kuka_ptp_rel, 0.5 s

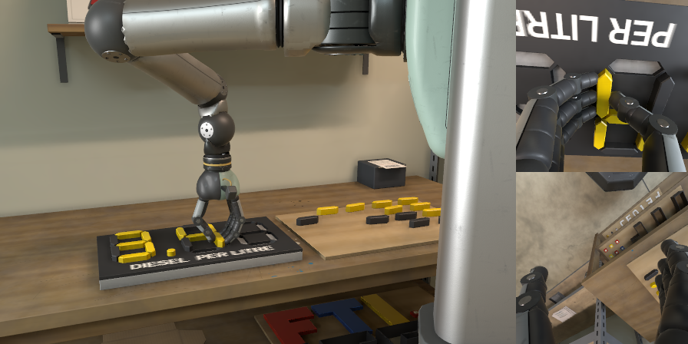R joints 128 36 -113 131 -70 24 93, 397 -144 277, 0 0 -100, 0 100 0, 126, tips 0 -75 145, 23 74 147, 0 74 147, -23 74 147. L joints 90 103 -114 117 -68 -11 47, 274 525 46, -1 1 -100, -58 82 1, 12, tips 0 17 144, 23 -13 146, 0 -13 146, -23 -12 146. Torso joints 785. Base. Camera -683 144 425, 93 28 -23, 29 -96 -1

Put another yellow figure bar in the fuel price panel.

L: GRIP(14.1)
L: SET_thumb({thumb_x 0.0, thumb_y 8.4, thumb_z 2.9})
L: SET_index({index_x 0.0, index_y -5.8, index_z 1.7})
L: SET_middle({middle_x 0.0, middle_y -4.9, middle_z 1.2})
L: SET_ring({ring_x 0.0, ring_y -4.8, ring_z 1.1})
